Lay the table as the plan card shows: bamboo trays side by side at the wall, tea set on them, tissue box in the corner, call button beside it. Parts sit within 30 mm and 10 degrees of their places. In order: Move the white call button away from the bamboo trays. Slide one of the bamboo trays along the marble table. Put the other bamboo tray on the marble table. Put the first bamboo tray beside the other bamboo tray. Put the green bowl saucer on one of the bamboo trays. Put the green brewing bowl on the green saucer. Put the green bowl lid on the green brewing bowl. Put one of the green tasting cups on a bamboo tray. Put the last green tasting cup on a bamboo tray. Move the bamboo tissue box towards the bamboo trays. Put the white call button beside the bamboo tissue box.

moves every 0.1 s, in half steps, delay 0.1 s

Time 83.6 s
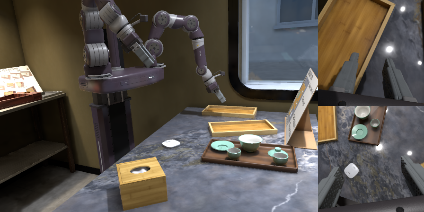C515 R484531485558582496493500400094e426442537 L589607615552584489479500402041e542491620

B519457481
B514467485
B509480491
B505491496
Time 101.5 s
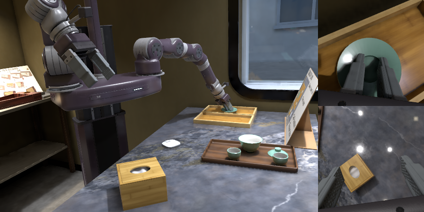C515 R462531414556582486476500403094e413441473 L605626646552581527547500412023e542529596

hold
L498504496500500500490
hold
hold
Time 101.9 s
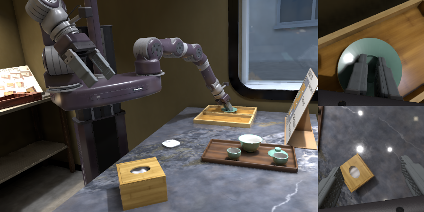C515 R462531414556582486476500403094e413441473 L605627646552581528547500412014e542529596

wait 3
L498482496
L497462494500502500500
L497454482504510500500
L490462462506520501500
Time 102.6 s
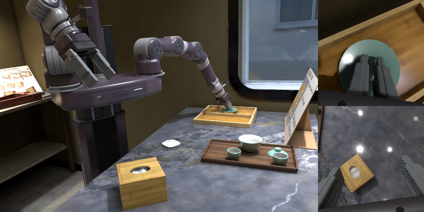C515 R462531414556582486476500403094e413441473 L605622646552581527545501411013e542523596

L487468444510528503500
Re500500500 L487472432511534504503e495452476
L486474425513536505500
L485474424514538504500
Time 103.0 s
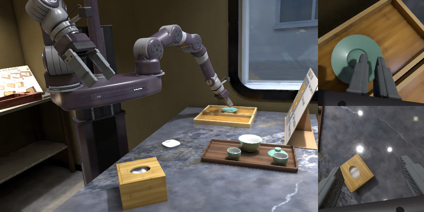C515 R462531414556582486476500403094e413441473 L603615632556580521523510403016e541513591

L485476424512538503500
L485476424511538504500
L485476424511538504500
L485476424511538504500
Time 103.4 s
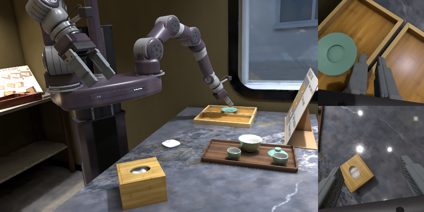C515 R462531414556582486476500403094e413441473 L600611619558580515499519402016e538505584

L483476423513538505500
L485476424513538505500
L485478424511538504500
L484478425512538503503
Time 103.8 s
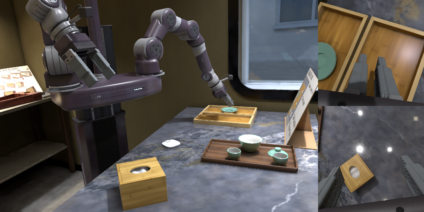C515 R462531414556582486476500403094e413441473 L597606603558581507473528408016e535499577

L483480423512538503500
L483482423512538503500
L485484424512538503500
L484486425513538501500
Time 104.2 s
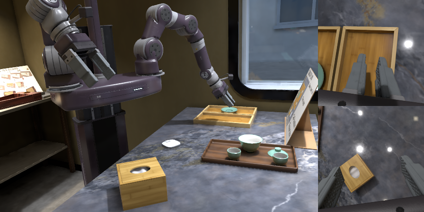C515 R462531414556582486476500403094e413441473 L593602586557582498446536424019e533493569

L484486425513538501500
L482488424513538501503
L482492424513538501500
L482494424512538500500
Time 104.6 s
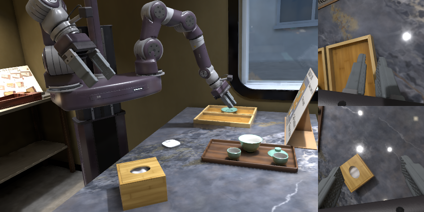C515 R462531414556582486476500403094e413441473 L590600573556583493430542442022e529490561

L484494425513538498500
L484496425513538498500
L483498427513538498500e497494470
Re501498498 L483500427513538498500e506490474
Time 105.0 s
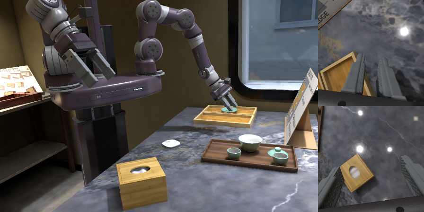C515 R462531414556582486476500403094e413440473 L586599557554583486418547467022e527489554

L483502427512538495500e509492473
Re501502498 L484502428512538495503e510492471
L483500430513538498500e511494469
L482502429513536498500e506496466
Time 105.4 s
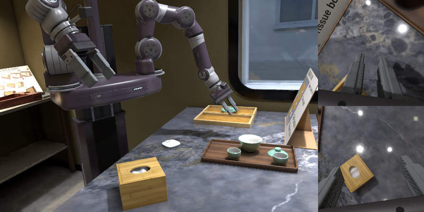C515 R462531414556582486476500403094e413440473 L583600542551584480414551495025e528487548

Re500500500 L483500427512536495500e502496464
L482502429512536495500e501496466
L482502429513538498500e500498465
L483502430513538498503e495498465
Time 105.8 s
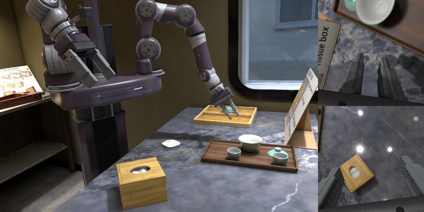C515 R462531413556582486476500403094e413440473 L579601527547585475418552523025e528487540

L484500437511534497500e499498467
L485500447508528498500e503496472
L488500461505520499500e503498479
L493500473504514498500e502500485
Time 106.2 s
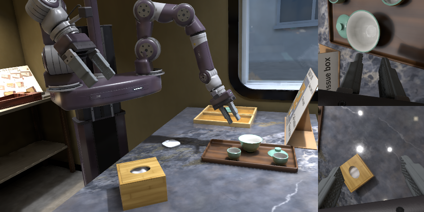C515 R462531413556582486476500403094e413440473 L576601514542586472426550545028e528486533

L496500486501508498500
hold
hold
hold
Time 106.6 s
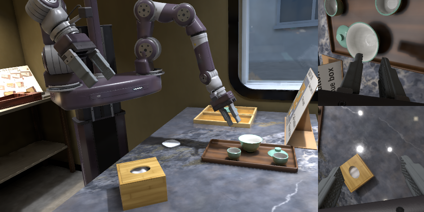C515 R462531413556582486476500403094e413440472 L575601511541586471429550550028e528486532

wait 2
L499498502
L498498503
hold
L499498502
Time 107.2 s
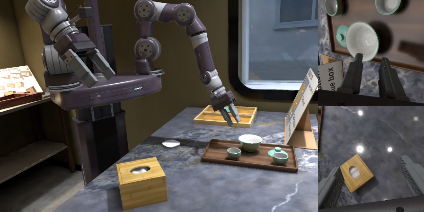C515 R462531413556582486476500403094e413440472 L575601512541586471429550549028e528486533

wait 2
L503520495500498500500
L506542490500494500500e517538487
L509554489502494501500e529548482
Re500504504 L512554488500494500500e528548484
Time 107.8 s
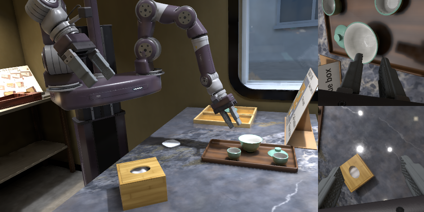C515 R462531413556582486476500403094e413441473 L577609510541587472427550548028e532493530

L511544490e530542485
L508534491
L509526493
L509520493
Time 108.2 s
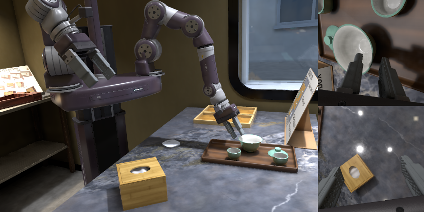C515 R462531413556582486476500403094e413441473 L579617508542587473427550546028e537501528

L506512497
hold
hold
L497498501500500500472
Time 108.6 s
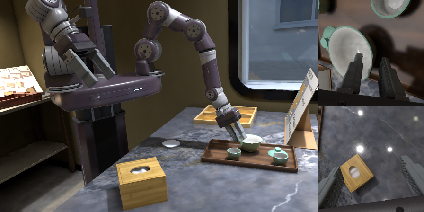C515 R462531413556582486476500403094e413441473 L580619507542587473427550546028e537502528

hold
hold
hold
hold
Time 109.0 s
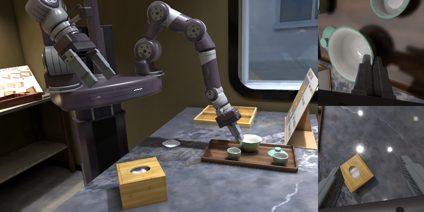C515 R462531413556582486476500403094e413441473 L580619507542587473427550546005e537502528

hold
L499482502
L500466504501498498500
L503460527501494498500
L503466555500490500500
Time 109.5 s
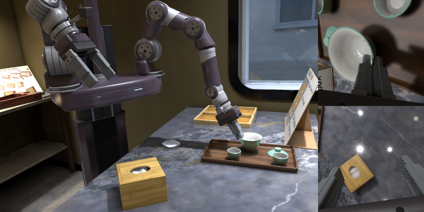C515 R462531413556582486476500403094e413441473 L581614509543587474426550545005e536498529

L507474583500486500500
L509484603500482500500
L509490610500480500500
L508490612500480500500
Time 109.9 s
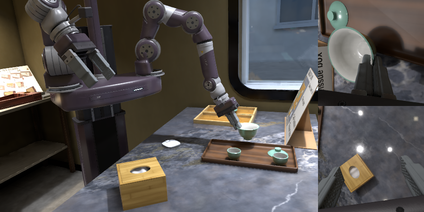C515 R462531413556582486476500403094e413441473 L583610529545586478421550536005e536494541

L508490612502480501500
L510490613502478501500
L510490613501478498500
L508492612501480498500
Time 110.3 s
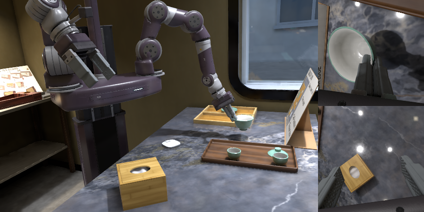C515 R462531413556582486476500403094e413441473 L585608553548586485417550524005e537492555

L508492612502480501500
L510494613502480501500
L511496611500480500500
L510496613501478498500
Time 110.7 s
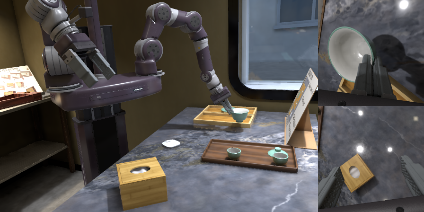C515 R462531414556582486476500403094e413441473 L588607576549587492414550512005e537493568

L508496612503478499500
L508498612502480501500
L508500612500480500500
L508502612501480498500
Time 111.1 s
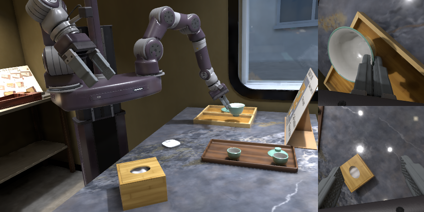C515 R462531414556582486476500403094e413441473 L590607596549587499413549501005e538495581

L508500612503480499500
L508500612502480501500
L508502612500478500500
L508504609501480498500
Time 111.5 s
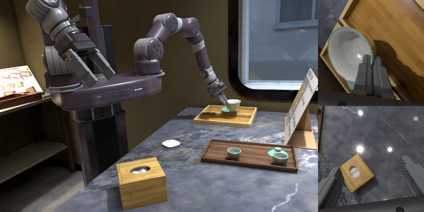C515 R462531414556582486476500403094e413441473 L592608620549587506414549489005e538499592

L508502597503482499500
L507500583502484501500
L506500561500488500500
L503498541501492498500
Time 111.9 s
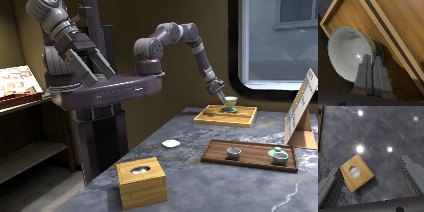C515 R462531414556582486476500403094e413441473 L594609640548587512416549478005e537505599

L501498522
hold
hold
hold
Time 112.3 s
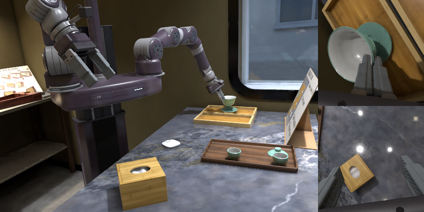C515 R462531414556582486476500403094e413441473 L594609643548587513417550476005e537507600

hold
hold
L500498496
hold
L499496497
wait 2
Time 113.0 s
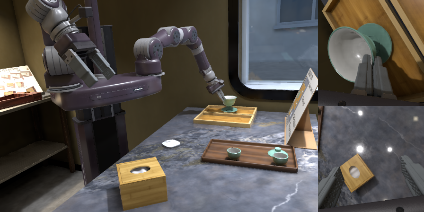C515 R462531414556582486476500403094e413441473 L594609643548587513417550476005e537507600

L499514497
L498530496
L499530497
L499524497
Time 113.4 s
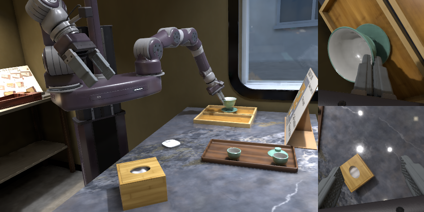C515 R462531414556582486476500403094e413441473 L594614642548587513416550476005e537511600

L498518499
L497516498
L500506500
L499502497500500500521
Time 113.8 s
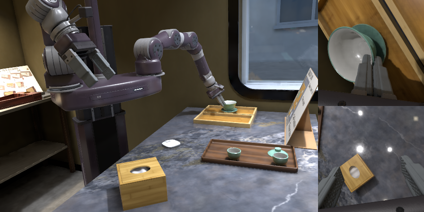C515 R462531414556582486476500403094e413441473 L594617643548587513417550476005e537514600

hold
hold
hold
L498498499
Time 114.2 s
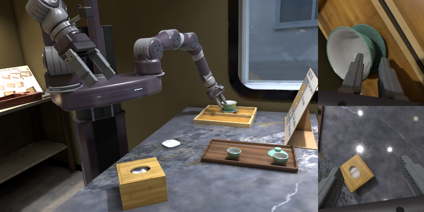C515 R462531414556582486476500403094e413441473 L594618642548587513417550476026e537515600

hold
hold
hold
L489480496
L482464492
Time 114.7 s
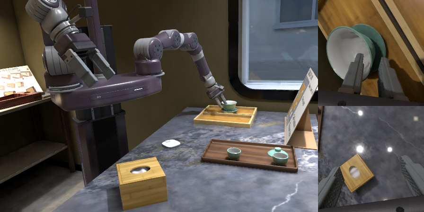C515 R462531414556582486476500403094e413441473 L594618642548587513417550476026e537513600

L480458479497498501500
L487466460495498501500
L499478430490498501500
L509490406485498503503
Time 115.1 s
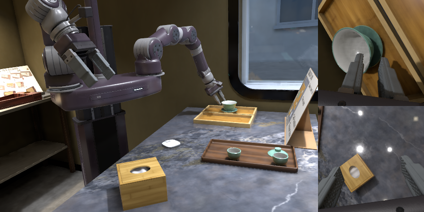C515 R462531414556582486476500403094e413441473 L591610637548587512417549474026e537503597

L515496393484498504500
L515496388482498503500
Re501500498 L514494385482498503500e532472461
L515494384481496505504
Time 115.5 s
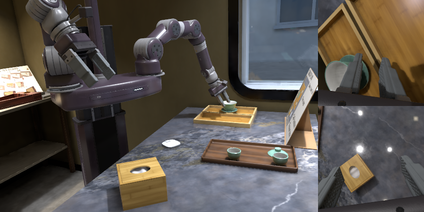C515 R462531414556582486476500403094e413441473 L594609615545589502416543467029e542497589

L516496386481496505500
L516496386480498502500
L514496385480498502500
L516494386482498503503
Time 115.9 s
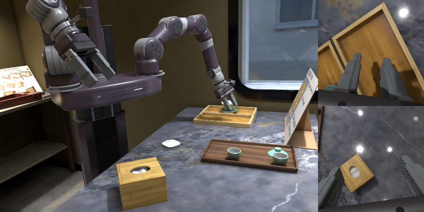C515 R462531414556582486476500403094e413441473 L597609591543590491416536459033e548494578

L516494386482498503500
L516496386480496502500
L516494386480496502500
L514494385480498502503
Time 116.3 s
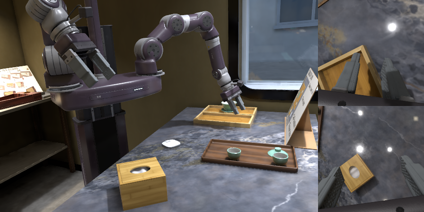C515 R462531414556582486476500403094e413441473 L600608567541589481416528453036e553492566

L515494388482498503500
L516494386481498505500
L516492386479498504500
L515492388480496502503
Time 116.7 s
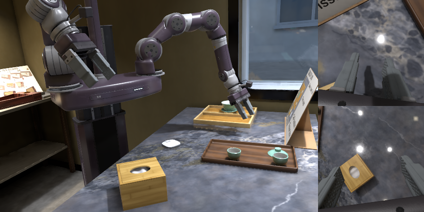C515 R462531414556582486476500403094e413441473 L604607540538587469417518447039e558492554

L515492388480496502500
L516492386482498503500
L518492387482498503500
L515494393482496503503
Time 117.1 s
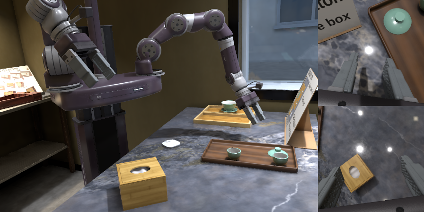C515 R462531413556582486476500403094e413441473 L607606519537584460418510444042e560494540

L513492403483496502500
L512492417484498500500
L508494440488500500500
L505494459493500500500
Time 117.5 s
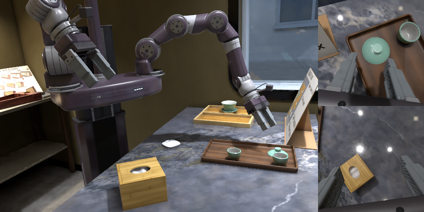C515 R462531413556582486476500403094e413441473 L610606500537580452419502441045e560497531

L502496480
hold
L498496499498500499500
hold
